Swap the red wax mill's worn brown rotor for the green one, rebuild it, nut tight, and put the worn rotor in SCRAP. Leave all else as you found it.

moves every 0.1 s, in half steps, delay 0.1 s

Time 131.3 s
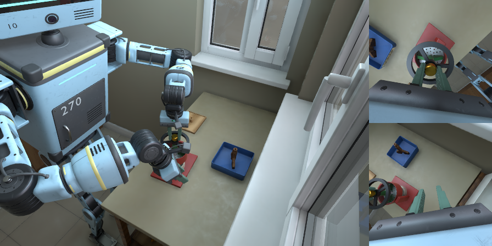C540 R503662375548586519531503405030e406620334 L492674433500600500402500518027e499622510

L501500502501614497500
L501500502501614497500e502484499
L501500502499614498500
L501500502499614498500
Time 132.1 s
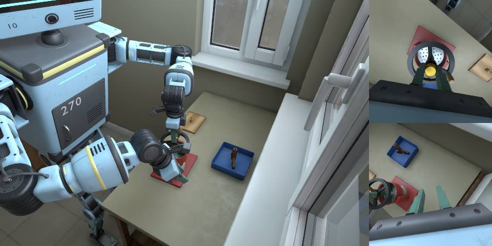C540 R503662375548586519531503405030e406620334 L492674433500600500518500598027e499618510

L500498500500614500500
L500498500499612498500
L500498500499604498500
L500498500501566497500
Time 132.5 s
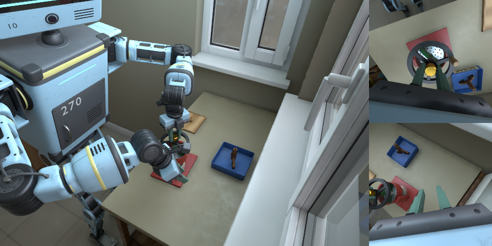C540 R503662375548586519531503405030e406620334 L492674433500600500590500543027e499617510

L500498500502526499500
hold
hold
hold
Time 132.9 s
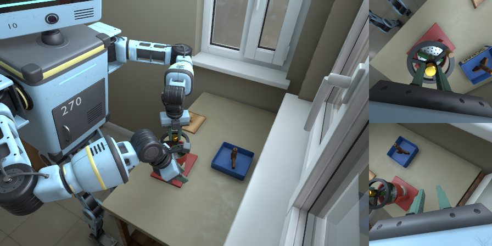C540 R503662375548586519531503405030e406620334 L492674433500600500599500514027e499617510

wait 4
L500496500500476500510e501492502
L500496500500448500500
L500498500500420500500
L498502501500400500500
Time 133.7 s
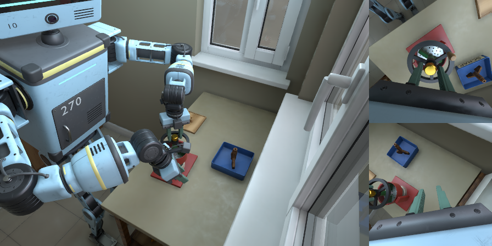C540 R503662375548586519531503405030e406620334 L492674433500600500592500539037e499616510

L500502500500390500500
L501500502500386500500
L500500500500386500500
L500500500498388501500
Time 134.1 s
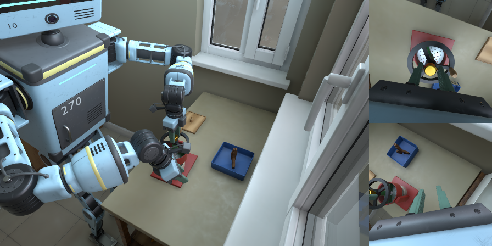C540 R503662375548586519531503405030e406620334 L493674433500600500535500594037e499618510

L500500500499388503500e501502502
L500500500499386503500
L500500500500386500500
L498500501500388500500
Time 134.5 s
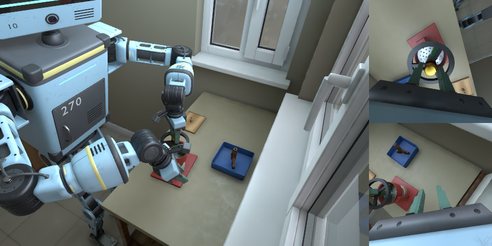C540 R503662375548586519531503405030e406620334 L493674433500600500454500589037e499619510

L498500501500388500500
L500500500500388500500
L502500499500386500500
L500500500498386501500
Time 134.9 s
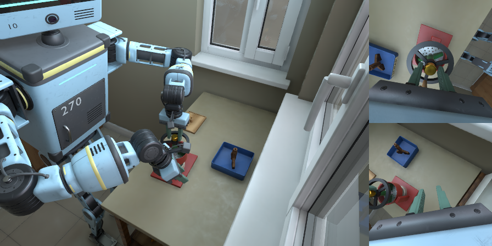C540 R503662375548586519531503405030e406620333 L492674433500600500403500525037e499621510

L500500500499388503500
L500500500501388502500e498504501
L500500500500388500500
L500500500500388500500
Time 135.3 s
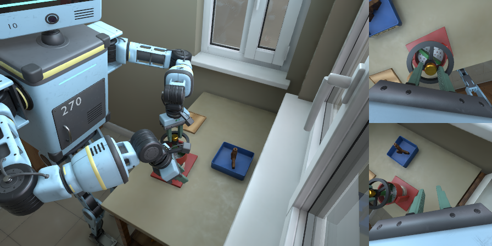C540 R503662375548586519531503405030e406620334 L492674433500600500416500445037e498623510

L500502500500386500500
L500500500500386500500
L500500500500388500500
L498500501501388502500
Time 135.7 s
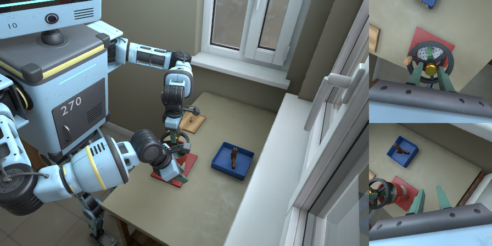C540 R503662375548586519531503405030e406620334 L493674433500600500485500401037e498625510

L500500500498388501500
L500500500500386500500e500506500
L500500500500388500500
L500500500500394500500
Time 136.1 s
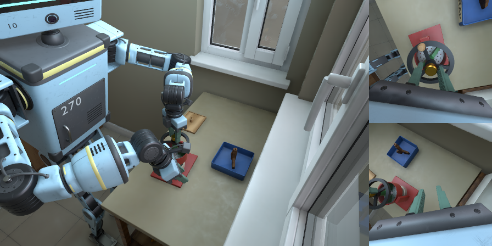C540 R503662375548586519531503405030e406620334 L492674433500600500564500423037e498628510

L500500500500434500500
L500500500501476502500
hold
L500500500500500500500
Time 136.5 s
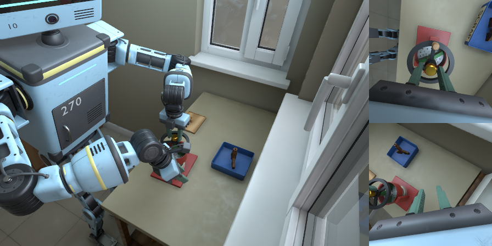C540 R503662375548586519531503405030e406620333 L492674433500600500589500454037e497629509

hold
L500500500500500500463
hold
hold
hold
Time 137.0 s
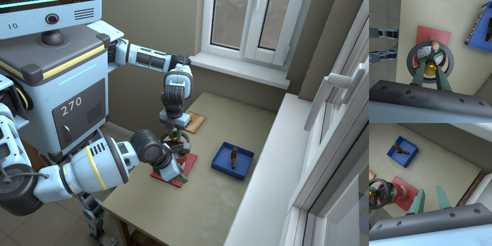C540 R503662375548586519531503405030e406620334 L493674433500600500589500454027e497629509

L498500501500508500500
L498500501500544500500
L498500501500582500500
L498500501500602500500
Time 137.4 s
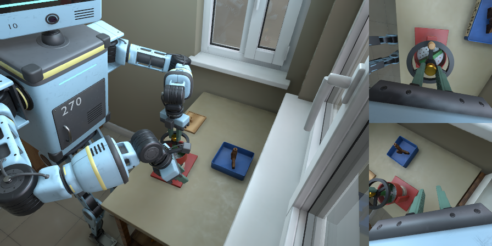C540 R503662375548586519531503405030e406620334 L493674433500600500577500436027e497629510

L498500501500608500500
L498500501500608500500
L498500501499606498500
L498500501499608498500
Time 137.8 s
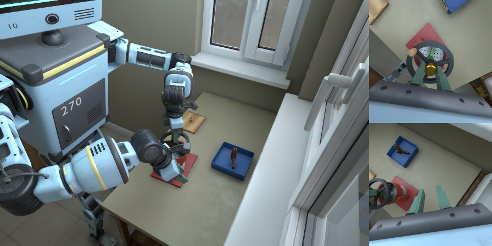C540 R503662375548586519531503405030e406620333 L493674433500600500509500400027e498627510

L498500501500608500500e503482503
L498500501500608500500
L498500501500606500500
L498500501500606500500
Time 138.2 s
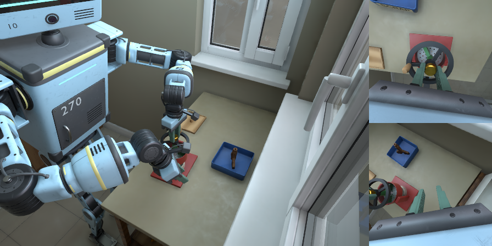C540 R503662375548586519531503405030e406620334 L493674433500600500436500423027e498624510

L499500503500608500500
L499500503499608498500
L499500503501606497500
L499500503501606497500
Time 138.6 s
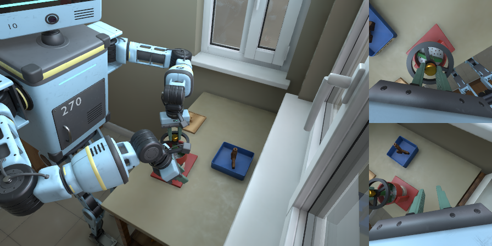C540 R503662375548586519531503405030e406620334 L492674433500600499400500492027e499622510

L499500503502606499500
L499500503502606499500
L501500502499606498500
L501500502499606498500e501486502
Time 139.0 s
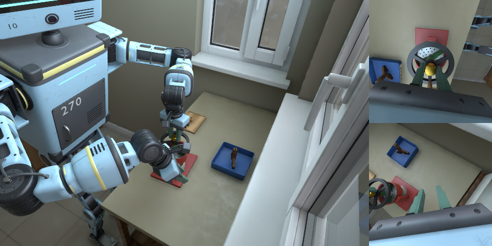C540 R503662375548586519531503405030e406620334 L492674433500600500424500565027e499621510

L501500502501606497500
L501500502501608497500
L501500502500608500500
L501500502500606500500
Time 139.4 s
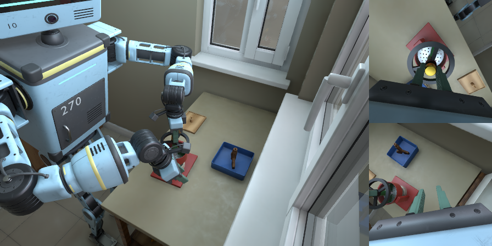C540 R503662375548586519531503405030e406620334 L492674433500600500493500600027e499619510

L500500500499606498500
L500500500499602498500
L500500500502596499500
L500500500502592499500
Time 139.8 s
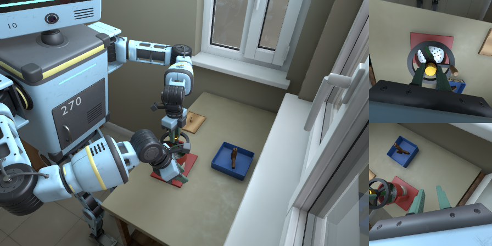C540 R503662375548586519531503405030e406620334 L492674433500600500562500578028e499618510

L500500500500590500500
L500500500500592500500
L500500500500586500500e503488501
L500500500500554500500
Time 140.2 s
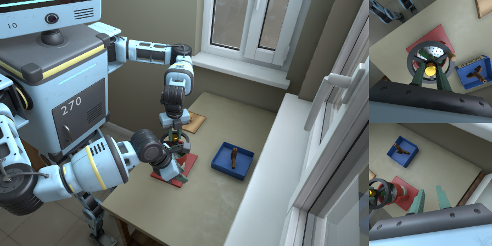C540 R503662375548586519531503405030e406620334 L492674433500600500597500524028e499617510

L500500500500522500500
hold
hold
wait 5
L500500500500502500519
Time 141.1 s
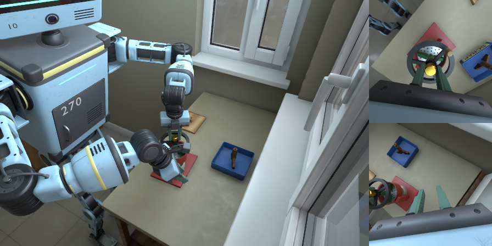C540 R503662375548586519531503405030e406620333 L492674433500600500600500508027e499616510

hold
hold
hold
L500488500
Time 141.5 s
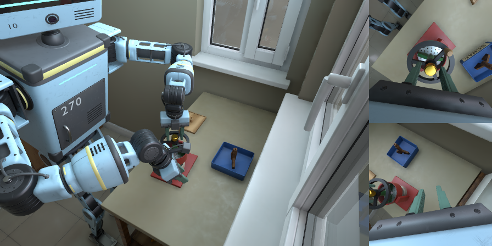C540 R503662375548586519531503405030e406620333 L492674433500600500600500508046e499616510

L500466500
L503450507497500497500
L505442517493500494500
L511448537489500489500
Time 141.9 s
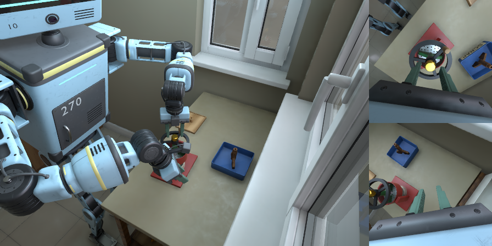C540 R503662375548586519531503405030e406620333 L493668433501600499600499507046e500613511

L522460556484500483500
L528472571480500478500
L529474577476500475500
L528472575475500476500
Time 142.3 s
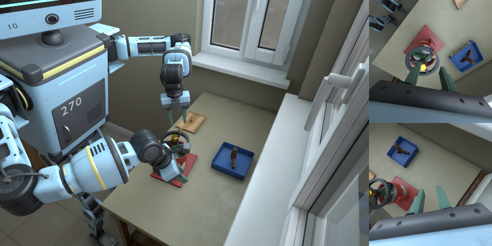C540 R503662375548586519531503405030e406620333 L497659444512599488599489508046e498609528

L527474573477500477500
L524478561481500480500
L518484547485500485500
L510490528492500491500
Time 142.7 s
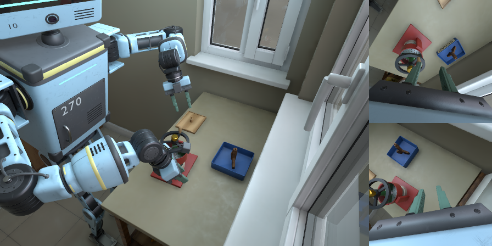C540 R503662375548586519531503405030e406620333 L502653460528591471596474511046e488610553

hold
hold
hold
hold
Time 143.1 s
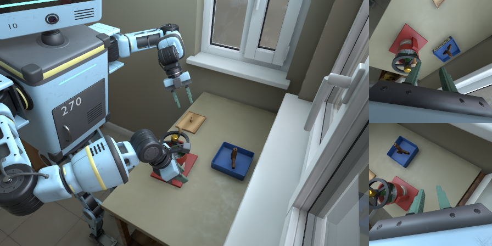C540 R503662375548586519531503405030e406620333 L504652463532589468595470512046e485610558

hold
hold
hold
hold
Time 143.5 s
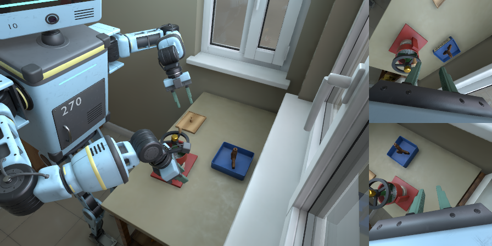C540 R503662375548586519531503405030e406620333 L504652463532589468595470512046e485610558

hold
hold
hold
hold
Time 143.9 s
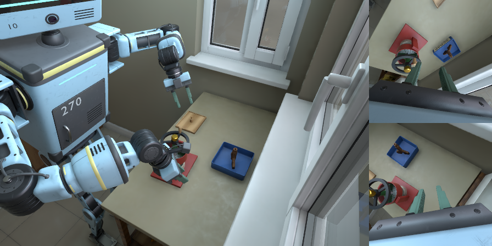C540 R503662375548586519531503405030e406620333 L504652463532589468595470512046e485610558

done
